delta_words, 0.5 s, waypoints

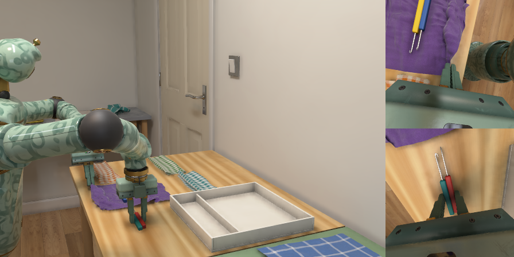R -165 506 1110, -1 100 0, 93 0 36, 24. L -368 494 1382, 17 89 -41, -92 0 -39, 2. Base. Camera 521, 0 21 98, 100 1 0

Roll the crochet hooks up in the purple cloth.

R up 16 tipaway 0 close 3 L right 0 open 3 B500500500
